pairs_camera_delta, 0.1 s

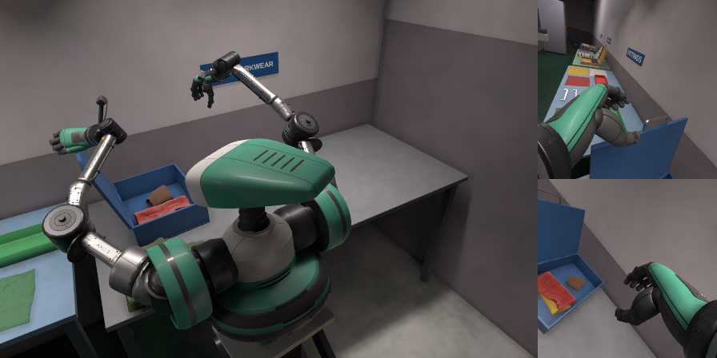R -248 -294 1322, -14 71 69, -77 -52 38, 52, tips 15 13 124, 21 80 125, 4 81 125, -13 81 122, -27 83 109. L -649 -128 1164, -48 9 87, 87 -10 49, 60, tips 15 -9 124, 21 -84 125, 4 -84 125, -13 -85 122, -27 -87 109. Base. Camera 1003, -4 -84 -55

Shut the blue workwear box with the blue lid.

R: position x=+0 y=+0 z=-1 grip=-1 thumb thumb_x=+0 thumb_y=+1 thumb_z=+1 middle middle_x=+0 middle_y=+0 middle_z=+0 ring ring_x=+1 ring_y=-1 ring_z=+0 little little_x=+0 little_y=+0 little_z=+0 | L: position x=-10 y=+10 z=+3 rotation rx=+2.6 ry=-2.3 rz=-3.1 grip=+1 thumb thumb_x=+0 thumb_y=+0 thumb_z=+0 index index_x=+1 index_y=+0 index_z=+1 middle middle_x=+0 middle_y=+0 middle_z=+1 ring ring_x=+0 ring_y=+0 ring_z=+0 | base forward=+0 left=+0 turn_left=+0.0
